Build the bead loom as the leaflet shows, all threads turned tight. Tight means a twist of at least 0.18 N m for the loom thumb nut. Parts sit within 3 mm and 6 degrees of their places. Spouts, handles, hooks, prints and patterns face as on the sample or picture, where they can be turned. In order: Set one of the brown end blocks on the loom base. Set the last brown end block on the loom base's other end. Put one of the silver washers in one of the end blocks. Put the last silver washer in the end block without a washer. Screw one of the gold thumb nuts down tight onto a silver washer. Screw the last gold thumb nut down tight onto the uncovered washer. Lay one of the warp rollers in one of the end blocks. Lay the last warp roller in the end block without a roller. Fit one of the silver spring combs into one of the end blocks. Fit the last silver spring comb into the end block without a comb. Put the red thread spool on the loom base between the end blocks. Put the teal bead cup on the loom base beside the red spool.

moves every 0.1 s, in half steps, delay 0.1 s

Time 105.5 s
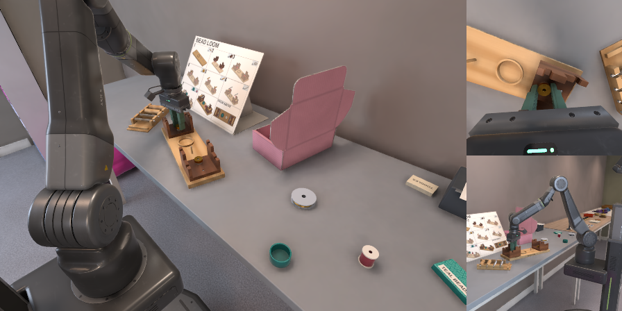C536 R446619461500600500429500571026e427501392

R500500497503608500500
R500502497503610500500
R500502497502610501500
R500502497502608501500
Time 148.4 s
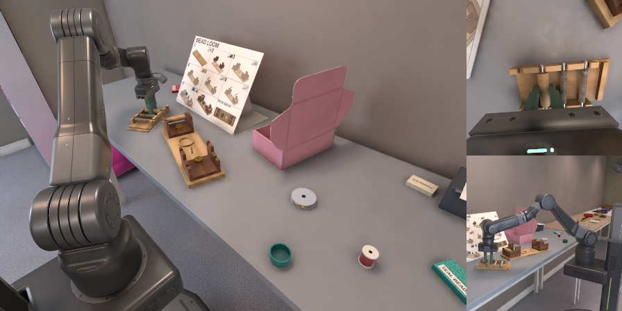C536 R409622505500600500474500403020e409527418

R513424478500494500500
R529420452500488500500
R543426425500486500500
R554442406500484500500
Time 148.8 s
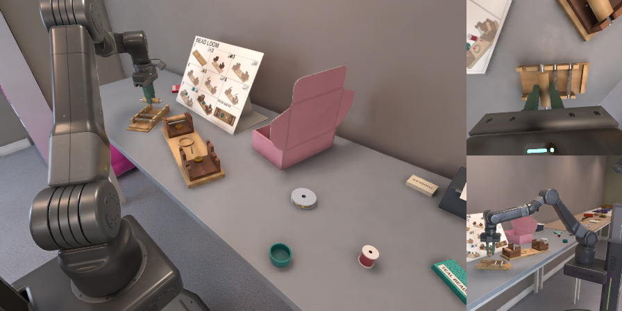C536 R413609499500600500479500402020e411518412

R561460396500482500500
R565474394500482500500
R565482392498480499500
R565484392498480499500
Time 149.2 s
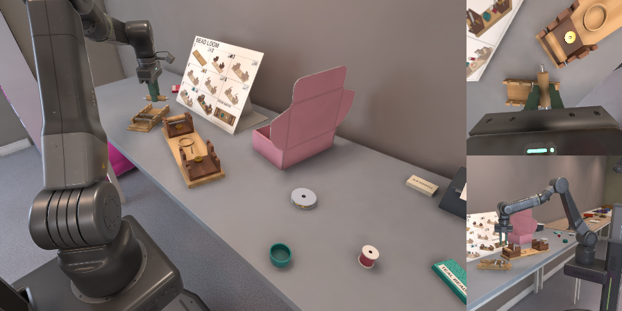C536 R427599475500600501494501400020e420499388

R567484393498480499500
R567486393498478499500
R567486393500478500500
R565486392500478500500
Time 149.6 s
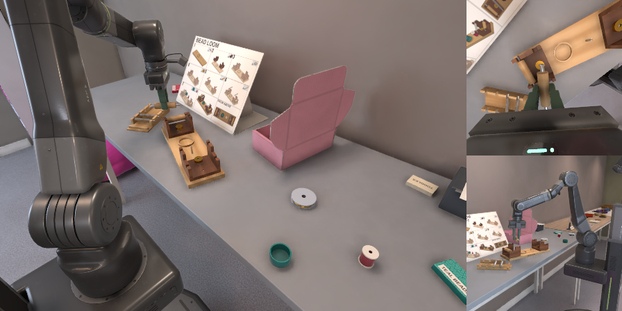C536 R440596454500600501508501400020e425492375

R565486392498480499500
R567486393498480499500
R567486393498480499500
R567492393498482499500
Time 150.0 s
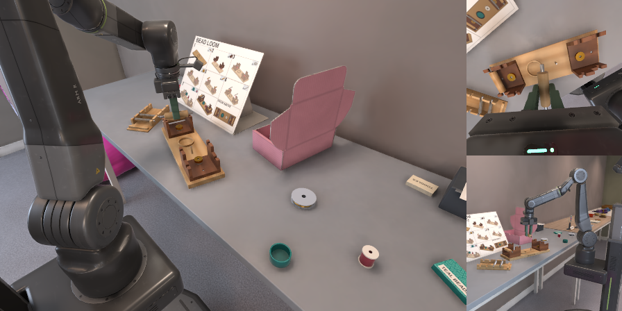C536 R455593431500600501524501403020e428486356

R565504394498482499500
R561524404498484499500
R555542416498488499500
R538556443498492499500
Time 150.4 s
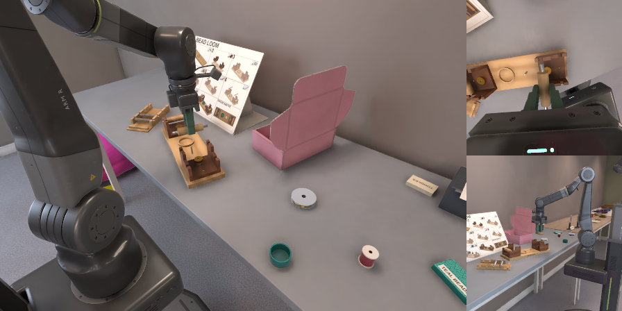C536 R470596406500600501538501407020e429484342

R520564468498494499500
R509558487
R504544498
R500522500
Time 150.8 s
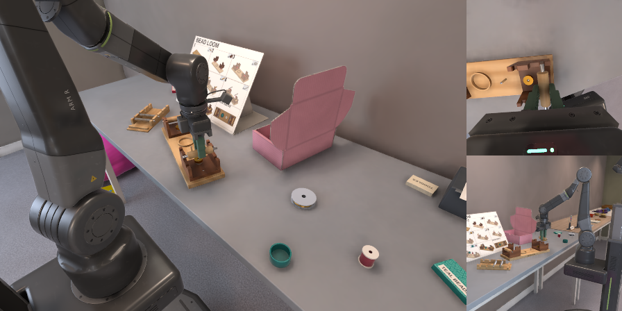C536 R474608399500600500541500409020e432485348

R500506500
hold
hold
hold
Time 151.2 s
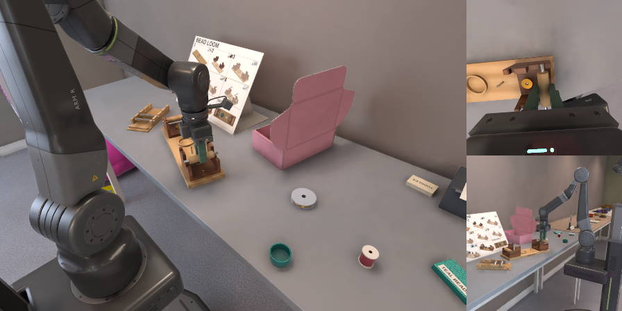C536 R474611399500600500541500409020e433485350

hold
R499500502
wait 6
R501502498
R501506498500498500500
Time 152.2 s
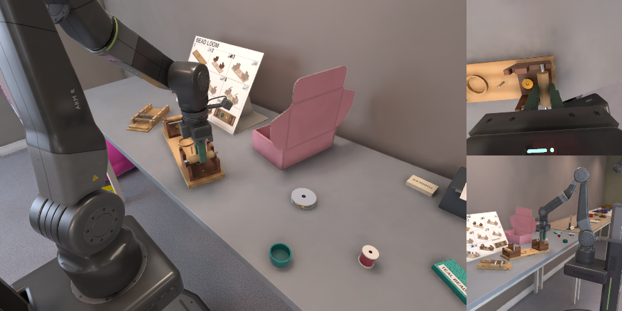C536 R474611400500600500541500409020e433485351

R501508498
R501510498
R500510500
R500510500
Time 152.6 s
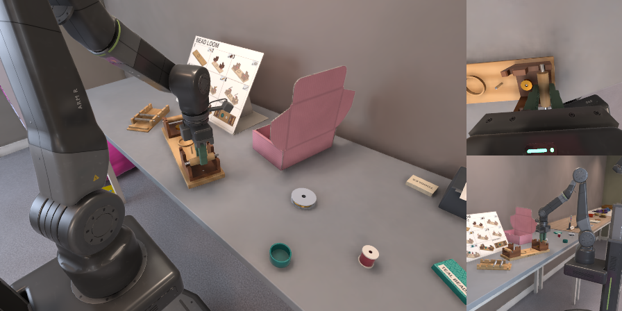C536 R474613400500600500542500409020e434486353

R500508500
R500508497
R500510497
R500510500
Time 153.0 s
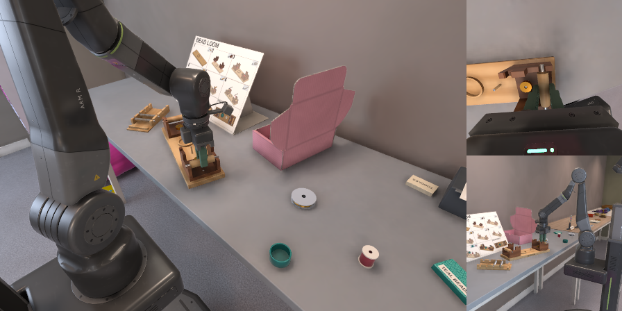C536 R474615400500600500542500409020e435486354

R500508500
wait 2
R500500497500500500510
R498500499500500500508
hold
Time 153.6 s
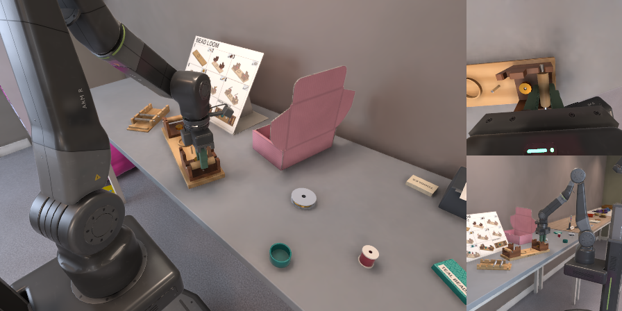C536 R474616400500600500542500409020e435486355

R500500500
hold
hold
hold
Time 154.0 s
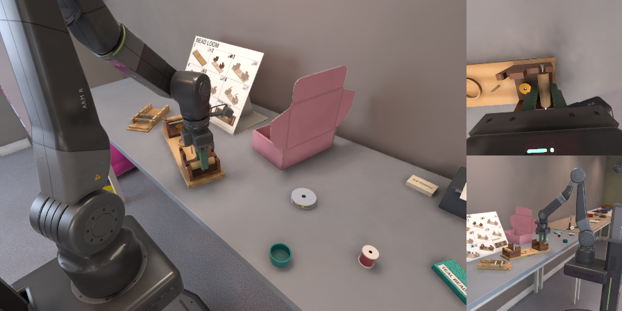C536 R474616400500600500542500409028e435486355

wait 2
R500482497
R498462499
R497446500
R491440506500502500500
R472446522500508500500
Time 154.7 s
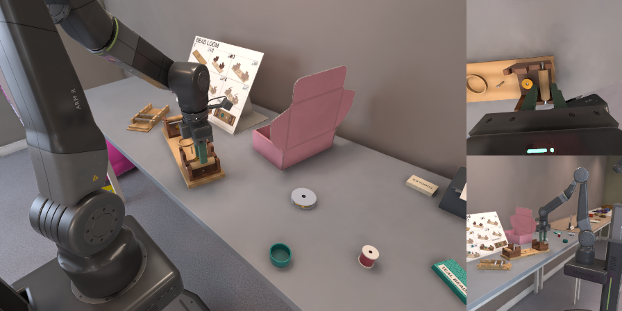C536 R474609400500600500542500409028e432485349

R448460542500512500500
R424480559500514500500
R410494571502518501500
R404502576502522501500
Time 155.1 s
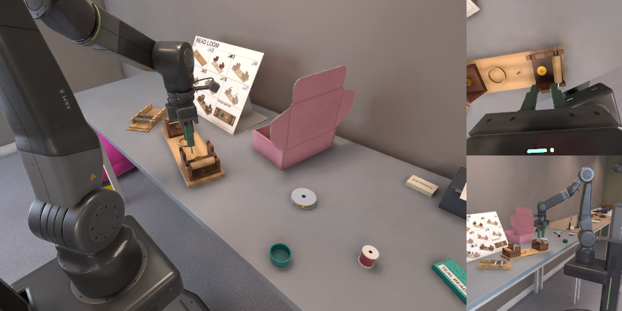C536 R463600408501600500535500406028e428484345

R403508578502524501500
R406510580502526501500
R411510587500526503500
R415510592500526503500
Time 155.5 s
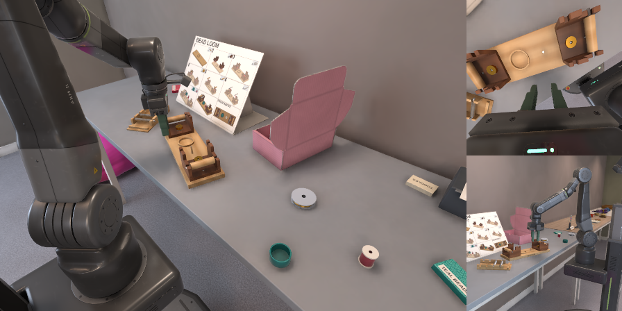C536 R443601425501600500517500401028e425486354

R420510595502528501500
R426510600502528501500
R431510603502526501500
R437512605502524501500
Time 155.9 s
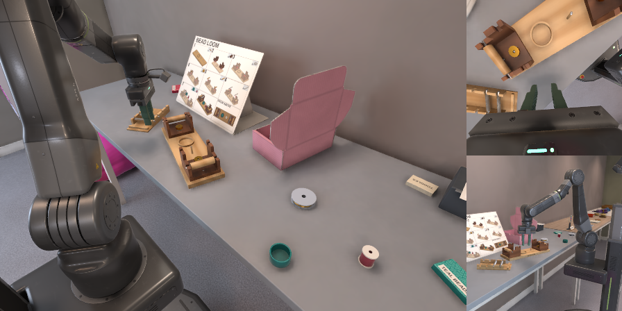C536 R425603446501600500497500400028e419491371

R442512609502522501500
R445514608502520501500
R449520603502518501500
R459528586502512501500
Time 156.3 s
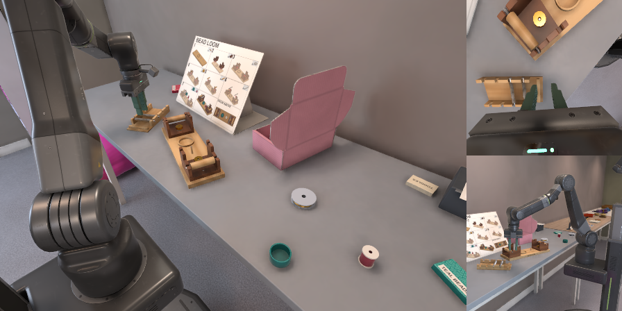C536 R411606470501600500480500402028e412500390

R469534564500506500500
R481534538
R490532517502502501500
R499518504
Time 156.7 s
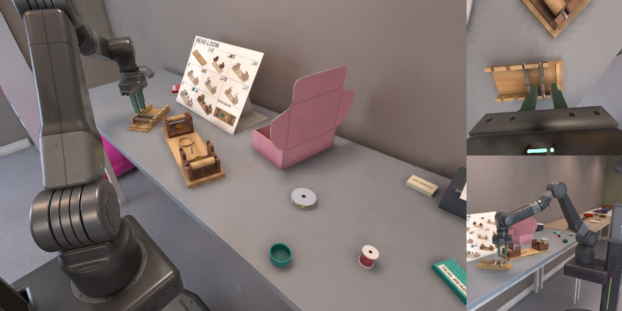C536 R404613485501600499474500403028e408511403

hold
R501500498
hold
R500500497
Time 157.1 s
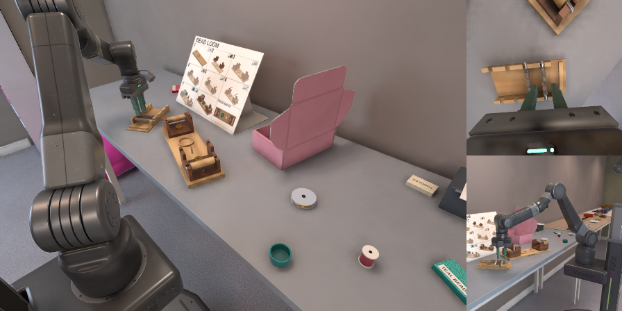C536 R404616486500600500473500404028e407512404

R501508498
R503520500500498500500
R503530500
R501534498
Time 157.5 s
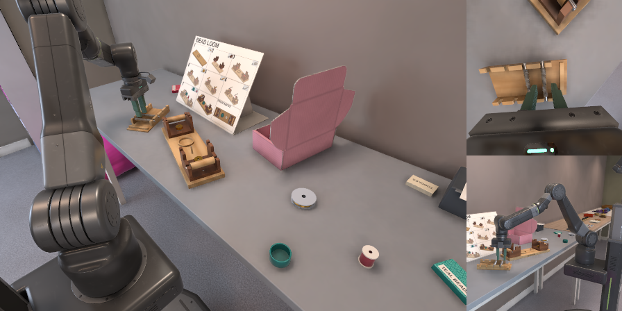C536 R404618486500600500474500404028e407513405

R501528498
R501522498
R502512497
R501502496
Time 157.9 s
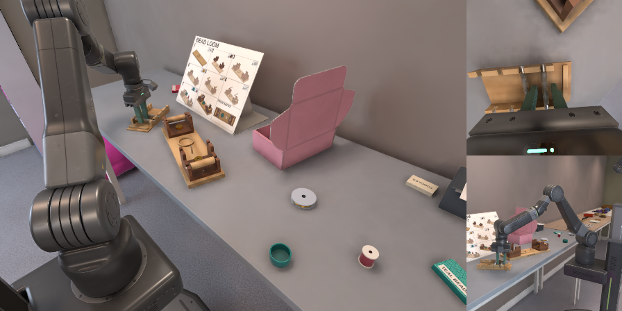C536 R404625486500600500474500403028e407516408

hold
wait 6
R500498497500500500480
hold
hold
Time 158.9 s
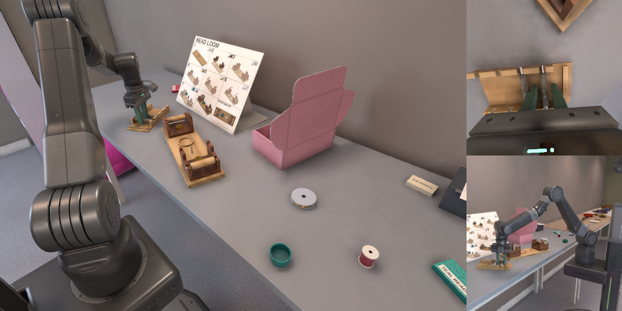C536 R404625486500600500474500403028e407516408

hold
hold
hold
R501498498500500500496
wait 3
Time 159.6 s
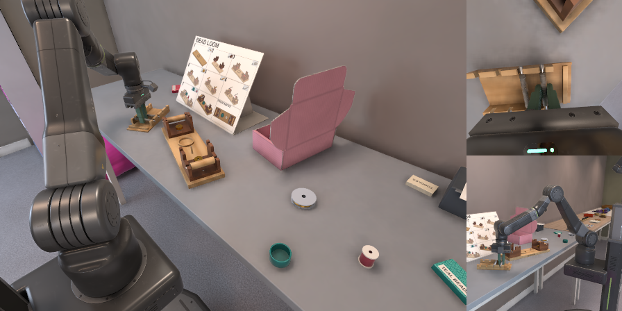C536 R404625486500600500474500403012e407516408

R500478497
R502456497500498500500
R509436491502488501500
R522424483500476500500
R545420468500466500500
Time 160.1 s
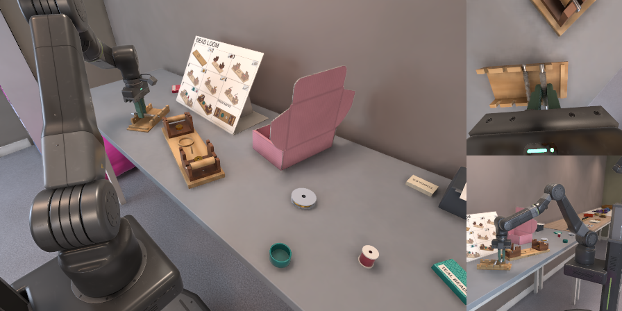C536 R405617485500600500478500402012e408512404

R568428453500456500500
R589446441500450500500
R601464434500446497500
R606478431500450497500
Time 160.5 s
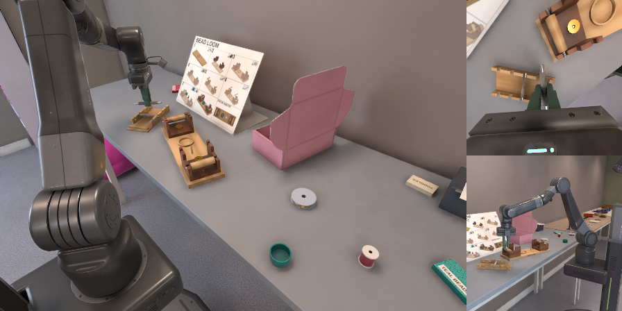C536 R419602476499600501510501400012e416502393

R603488431498458499500
R590502439500472500500
R572516451500488500500
R545526468
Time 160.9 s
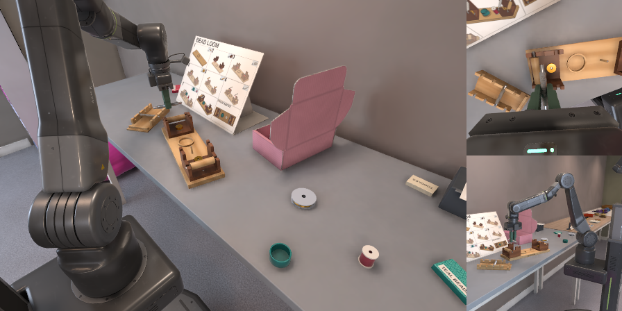C536 R441600462500600501540501408012e425495382

R522530483
R509520494
R502506497
hold
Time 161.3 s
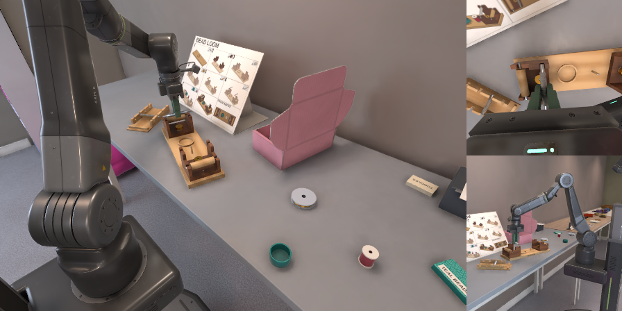C536 R447605458500600500541500409012e427496383

hold
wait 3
R501500498
R501504498
R500508497
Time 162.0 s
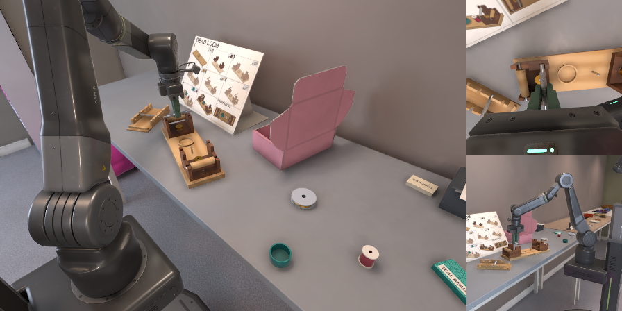C536 R447606458500600500541500409012e427496383

R500508497
R500508497
R500508497
R500510497
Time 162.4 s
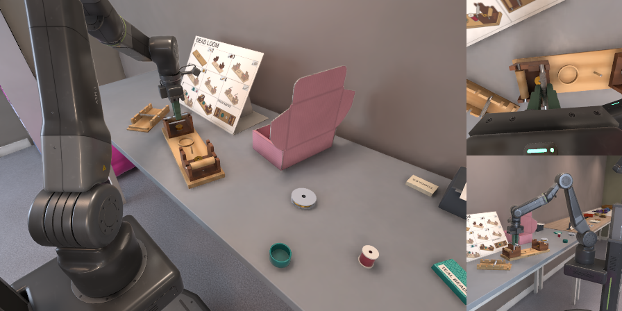C536 R447608458500600500541500409012e428496384

R500510497
R501508498
R501508498
R500506497
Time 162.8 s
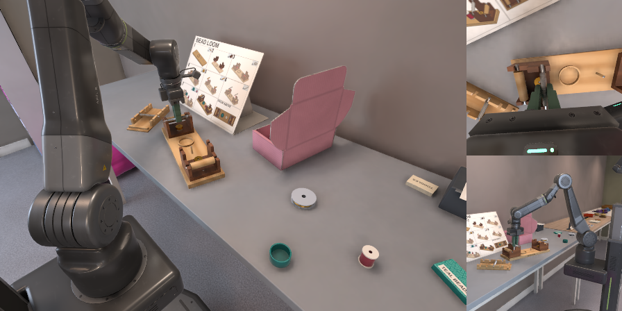C536 R447610458500600500541500409012e428497386

R500502497
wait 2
R501498498500500500510
R501498498500500500507
hold
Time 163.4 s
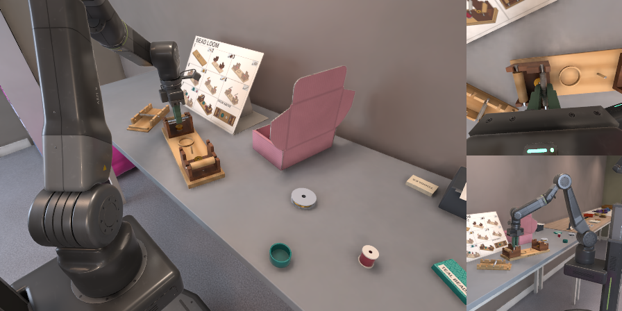C536 R447611458500600500541500409012e428497386

hold
hold
hold
hold
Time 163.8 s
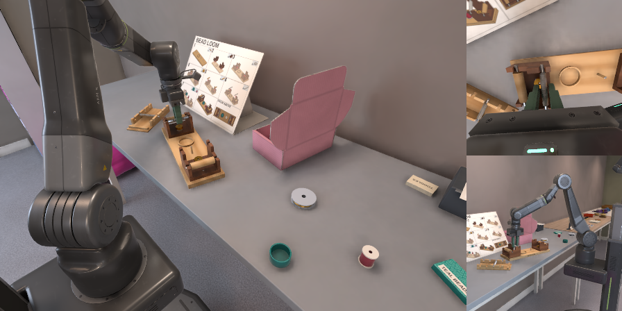C536 R447611458500600500541500409019e428497386

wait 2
R500482497500500500506
R497464498
R487454501500506500500
R473454507500514500500
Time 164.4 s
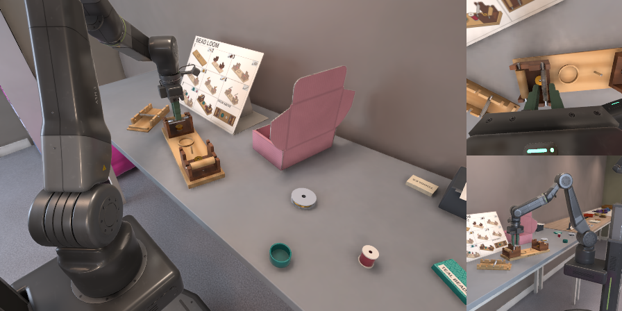C536 R446605458500600500539500408025e427496383

R447466516500522500500
R421484525500528500500
R405502538500536500500
R399512549500542500500
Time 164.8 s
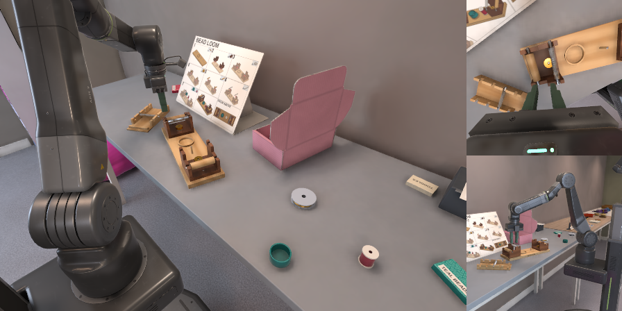C536 R433601463500600500523500403025e423496382

R409516565502544501500
R423518580502544501500
R438520591502540501500
R451524593502534501500
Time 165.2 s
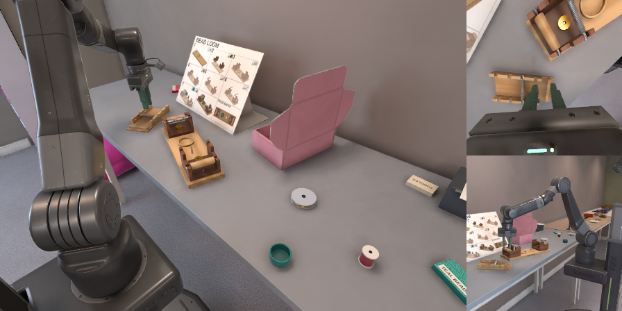C536 R414605479501600500490500401025e414503394

R467532577502524501500
R478538555502514501500
R489536529
R495532511
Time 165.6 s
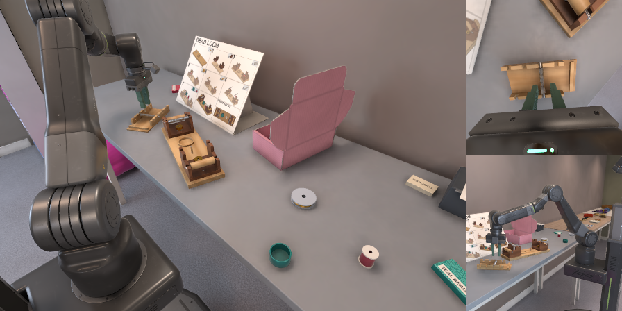C536 R407612494500600500474500403025e409515408

R499518502
R500506500500500500500
R501498498
hold
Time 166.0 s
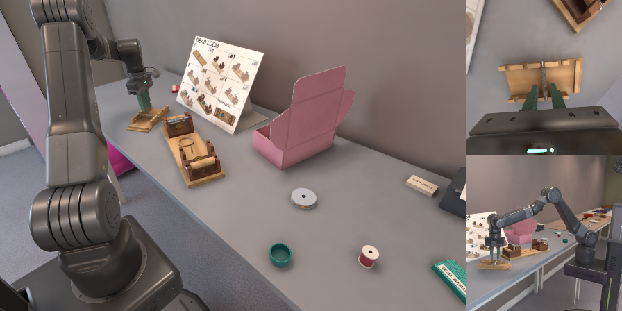C536 R406616495500600500474500403025e408518411

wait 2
R501516498
R501532498
R501538498
R501534496
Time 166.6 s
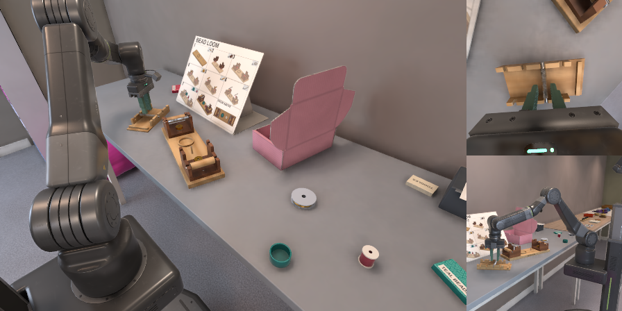C536 R407621495500600500474500403025e408520413

R501522496
hold
hold
hold
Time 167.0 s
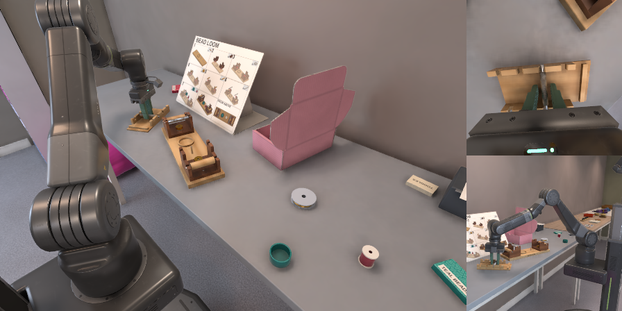C536 R407625495500600500474500403025e408521414

R500496497500500500484
hold
R500498500
hold
hold
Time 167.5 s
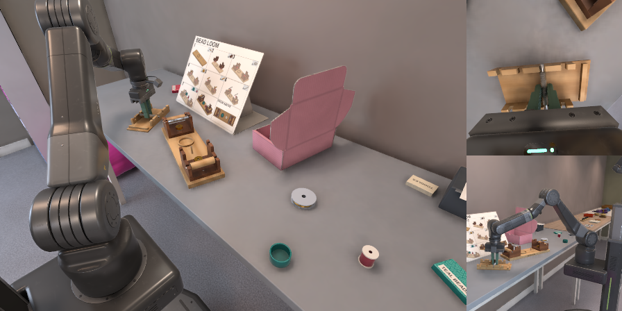C536 R407625495500600500474500403012e408521414

hold
R501498496500500500496
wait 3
R500480500
R501460498
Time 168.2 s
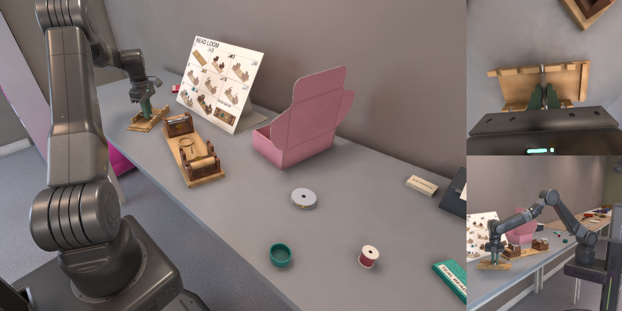C536 R407625495500600500474500403011e408521414

R507438490502496501500
R519426480500490500500
R542424461500486500500
R564432445500482500500
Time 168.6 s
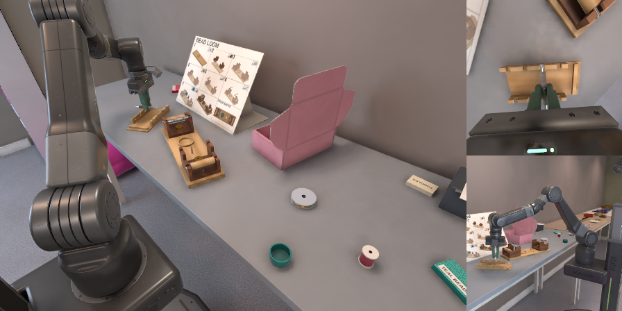C536 R409613493500600500477500403011e410516409

R583450429500478500500
R591470420498476499500
R592482416498476499500
R590488412500474500500
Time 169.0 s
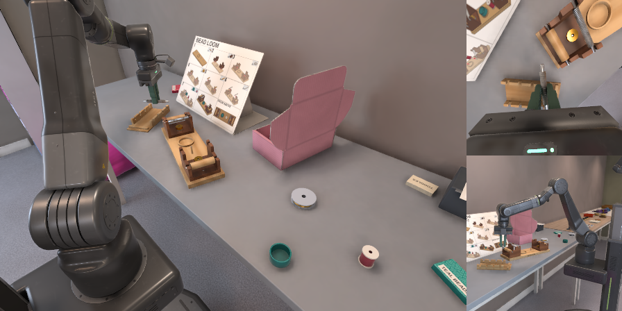C536 R428601477500600500496500400011e421501392

R586490407500472500500
R581490403500472497500
R573490397500474497500
R567490393498474499500
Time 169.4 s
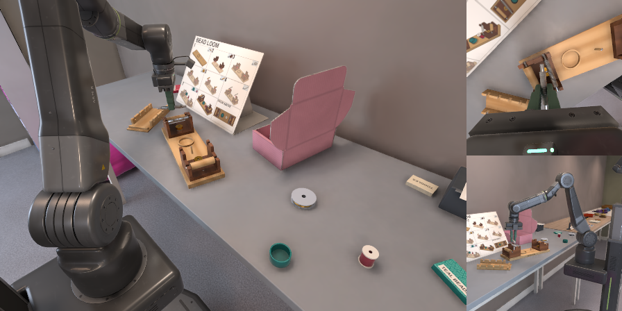C536 R445600459500600501514501401011e426495381

R562490389498476499500
R556490387500478500500
R551494384500478500500
R547500389498482499500
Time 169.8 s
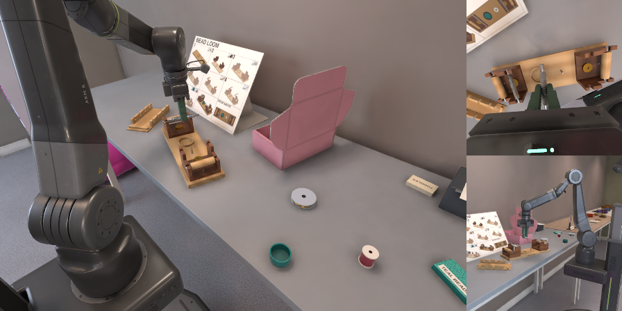C536 R458598435500600501532501405011e430488363

R538512405498488499500
R531522426
R521530453498498499500
R511530478
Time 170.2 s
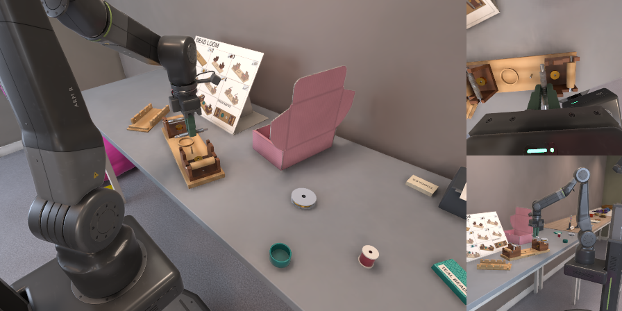C536 R467600414500600501541501409011e430485351

R503520492
hold
hold
hold
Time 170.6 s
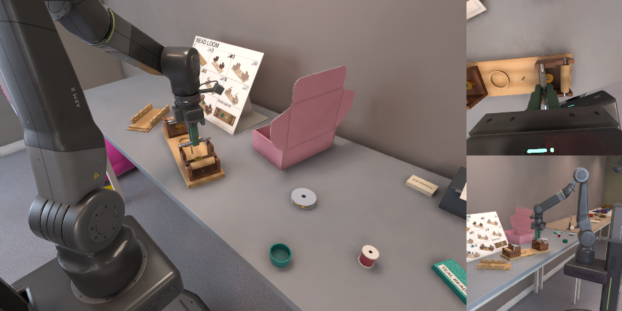C536 R468605411500600500542500409011e431485352

hold
hold
R500500500
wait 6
R500502500
R500506500
R501508498
